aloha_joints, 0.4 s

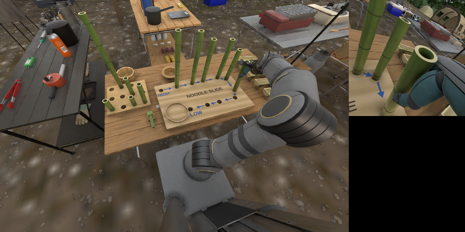R joints -67 -23 -112 101 -15 26 12, 404 -375 161, 28 8 -96, 62 -78 12, 21, tips 13 21 104, 18 55 105, 3 54 105. Torso joints 356. Base. Head -17 59. Camera 4 138 593, 50 -15 -86, -29 -96 0
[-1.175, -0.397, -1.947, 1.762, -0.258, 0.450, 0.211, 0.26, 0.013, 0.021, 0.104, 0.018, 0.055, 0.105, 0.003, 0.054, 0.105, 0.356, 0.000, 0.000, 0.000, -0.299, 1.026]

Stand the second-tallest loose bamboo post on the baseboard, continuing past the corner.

[-1.252, -0.530, -2.003, 1.617, -0.269, 0.585, 0.203, 0.08, 0.015, 0.037, 0.100, 0.016, 0.044, 0.102, 0.004, 0.048, 0.103, 0.356, 0.000, 0.000, 0.000, -0.296, 1.027]
